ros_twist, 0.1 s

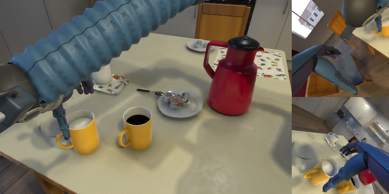R 877 -47 149, 11 -30 -95, 33 -89 31, 116, tips 15 -27 139, 23 111 142, 6 111 142, -10 111 138. L 761 248 236, 0 0 -100, -100 0 0, 116, tips 15 27 139, 23 -111 142, 6 -111 142, -10 -112 137. Camera 526 226 480, 37 -72 -59, -90 -44 -2

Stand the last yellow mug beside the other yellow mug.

right_twist: {linear: {x: -0.133, y: -0.085, z: 0.094}, angular: {x: 0.00, y: 0.01, z: 0.16}}
right_gripper: {position: 0.116}
right_thumb: {thumb_x: 0.000, thumb_y: 0.000, thumb_z: 0.000}
right_index: {index_x: 0.000, index_y: 0.000, index_z: 0.000}
right_middle: {middle_x: 0.000, middle_y: 0.000, middle_z: 0.000}
right_ring: {ring_x: 0.000, ring_y: 0.000, ring_z: 0.000}
left_twist: {linear: {x: -0.001, y: 0.000, z: 0.000}, angular: {x: 0.00, y: 0.00, z: 0.00}}
left_gripper: {position: 0.116}
left_thumb: {thumb_x: 0.000, thumb_y: 0.000, thumb_z: 0.000}
left_index: {index_x: 0.000, index_y: 0.000, index_z: 0.000}
left_middle: {middle_x: 0.000, middle_y: 0.000, middle_z: 0.000}
left_ring: {ring_x: 0.000, ring_y: 0.000, ring_z: 0.000}
